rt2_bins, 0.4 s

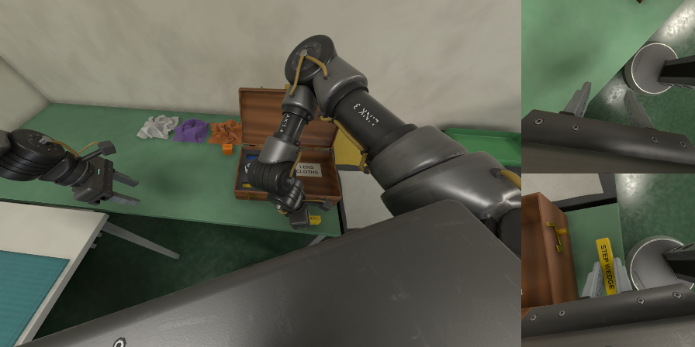R 268 -229 47, -14 -43 -89, -95 31 0, 19. L 452 258 173, 4 -34 -94, -99 -13 0, 56. Base. Camera 119 -21 613, 54 -17 -83, -29 -96 0

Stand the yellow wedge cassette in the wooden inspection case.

0 148 167 167 128 128 126 255 128 128 128 128 128 128 125 128 128 128
